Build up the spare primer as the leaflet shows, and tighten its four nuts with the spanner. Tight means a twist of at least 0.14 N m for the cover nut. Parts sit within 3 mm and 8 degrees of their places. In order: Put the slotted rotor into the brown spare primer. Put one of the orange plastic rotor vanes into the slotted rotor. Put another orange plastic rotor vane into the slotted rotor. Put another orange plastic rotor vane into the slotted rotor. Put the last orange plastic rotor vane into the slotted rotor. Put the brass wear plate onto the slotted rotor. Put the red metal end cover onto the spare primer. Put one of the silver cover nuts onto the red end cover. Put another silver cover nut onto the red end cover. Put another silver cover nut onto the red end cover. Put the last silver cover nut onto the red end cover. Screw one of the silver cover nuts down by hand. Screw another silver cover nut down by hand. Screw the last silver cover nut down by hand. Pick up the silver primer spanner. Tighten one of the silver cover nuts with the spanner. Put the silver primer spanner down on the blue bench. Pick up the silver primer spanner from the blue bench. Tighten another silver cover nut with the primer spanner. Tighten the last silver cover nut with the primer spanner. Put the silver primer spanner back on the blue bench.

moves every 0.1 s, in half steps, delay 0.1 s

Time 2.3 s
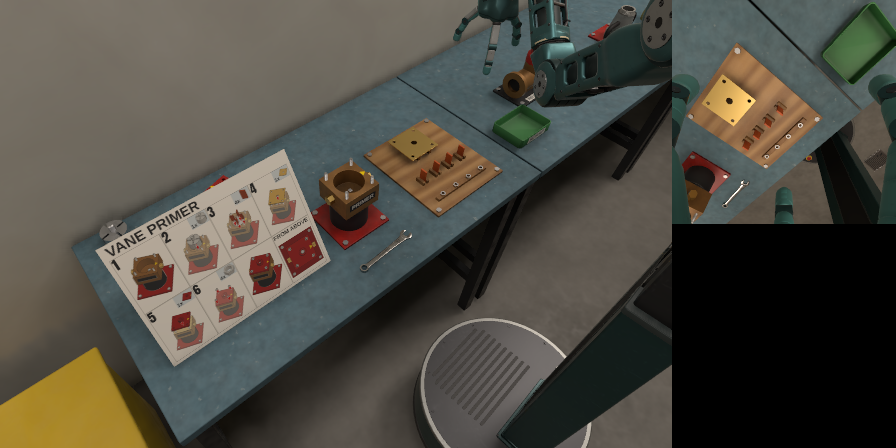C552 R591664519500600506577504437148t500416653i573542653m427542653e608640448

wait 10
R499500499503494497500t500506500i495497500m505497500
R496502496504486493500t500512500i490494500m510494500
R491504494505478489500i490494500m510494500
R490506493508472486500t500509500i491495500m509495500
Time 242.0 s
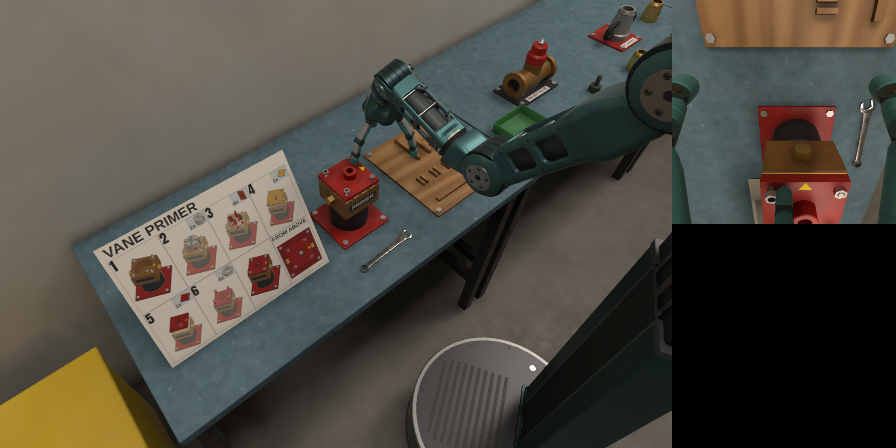C552 R522697467501600499517499401148t500416653i573542653m429541653e566649401

R477500525m497502499
R493500532
R510500533m502499502
R527500526m504498502
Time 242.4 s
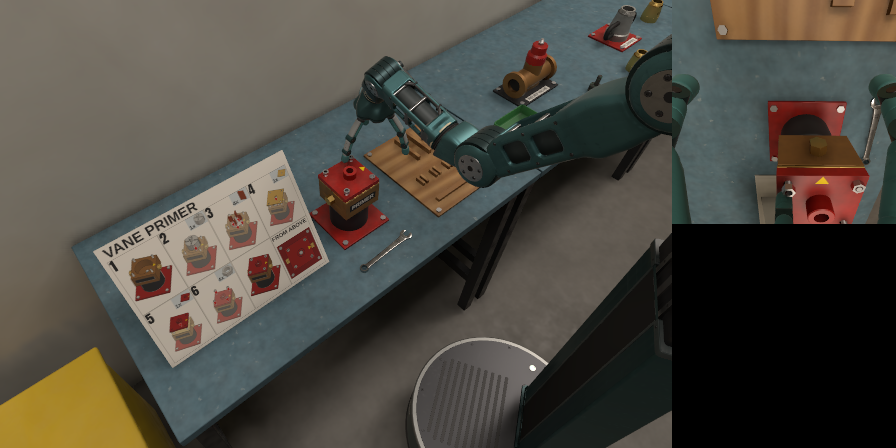C552 R518697472500600500516500401148t500416653i573542653m424544651e564646405

R537498514
R538498486m504498502
R527500462m502499501
R501500461
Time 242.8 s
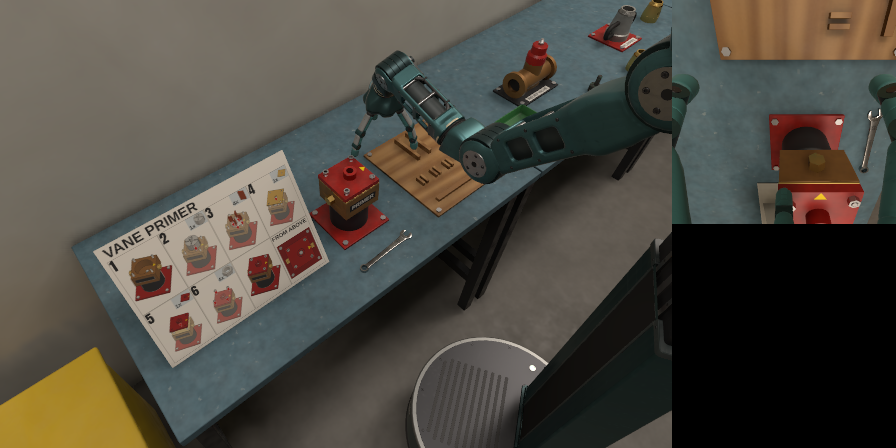C552 R525697472500600500516500401148t500416653i573542653m427542653e569650402

R475500473
R464500490m499500499
R469500503
R473500514
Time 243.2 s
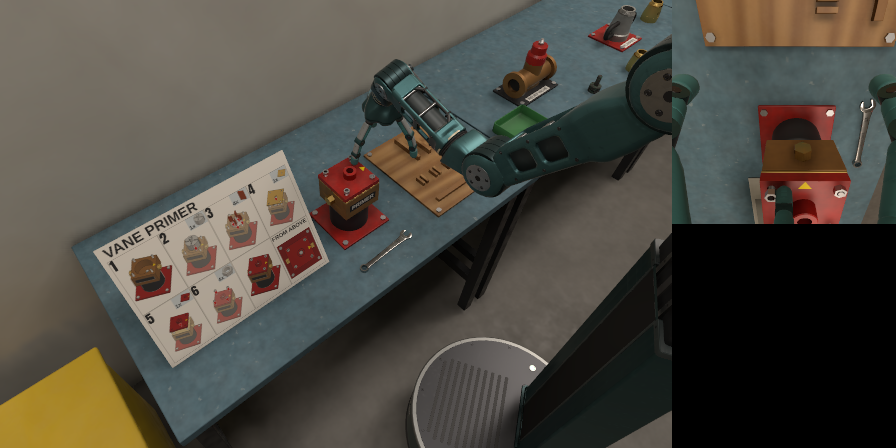C552 R522697467501600499517499401148t500416653i573542653m430540654e566650401

R477500525m496502499
R489500534
R508500533
R527500526m504497502
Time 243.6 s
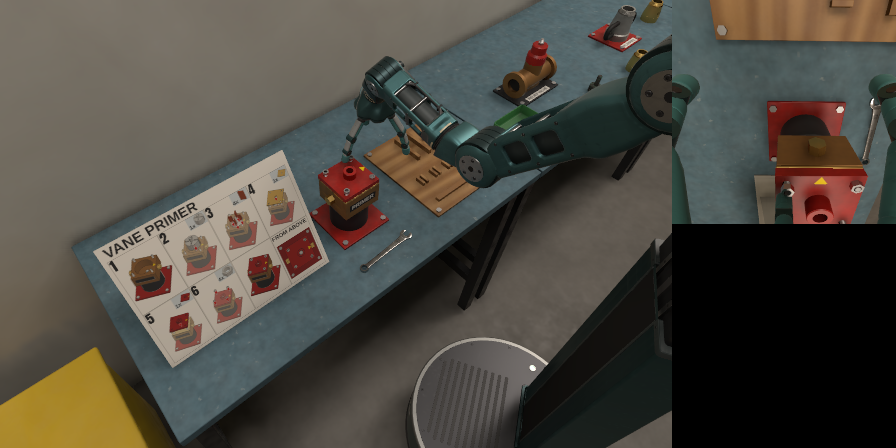C552 R518697472500600500516500401148t500416653i573542653m423544651e564646405

R539498513m504497502
R538498486m504498502
R527500462m502499501
R499502462
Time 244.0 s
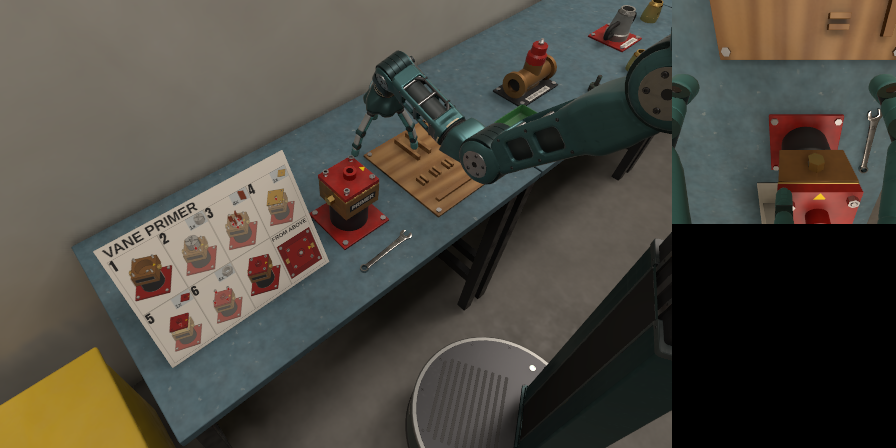C552 R526697472500600500516500401148t500416653i573542653m427542653e569650402

R475500473m500500499
R464500490
R469500503m499501499
R476500515
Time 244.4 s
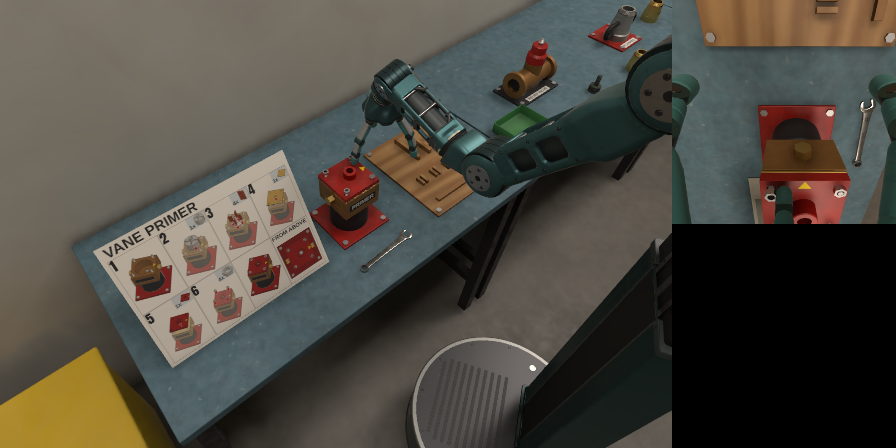C552 R521697467500600499516499401148t500416653i573542653m428542652e566649401

R482498526
R494498530
R509500531
R526502525m505497503
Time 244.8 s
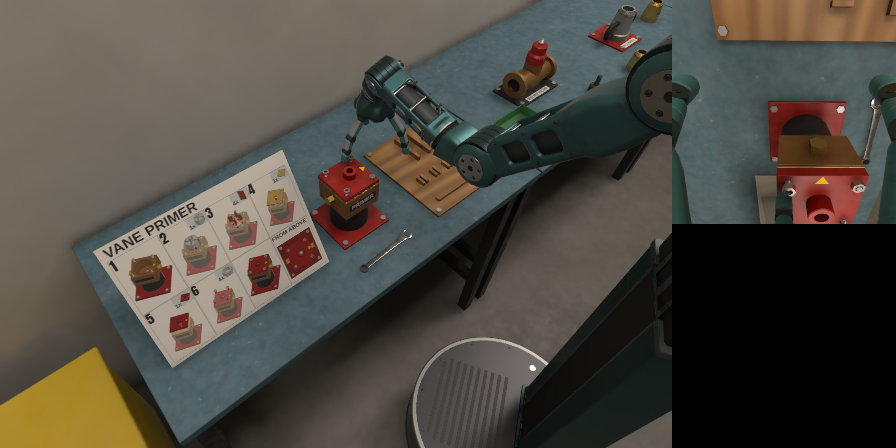C552 R518697472500600500516500401148t500416653i573542653m423544651e564646405

R537500514
R540500487m505497502
R527500464m501499501
R501500461m499500500
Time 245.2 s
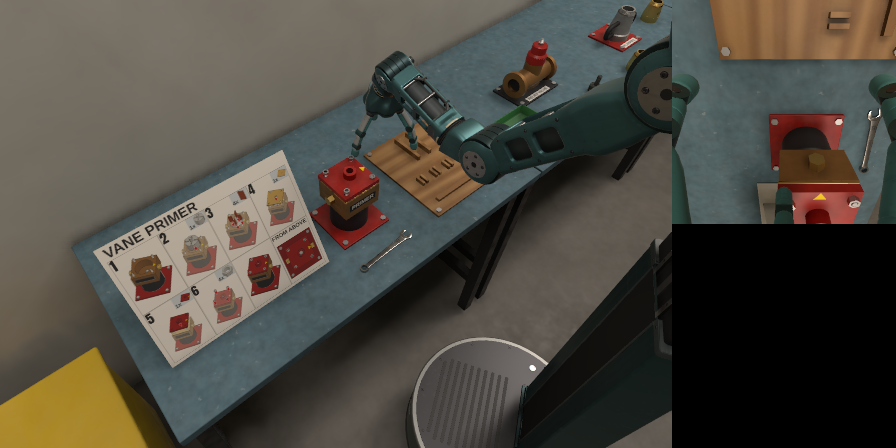C552 R526697472500600500516500401148t500416653i573542653m428541653e569650402

R475500473
R464500490m499500499
R467500504
R474500516
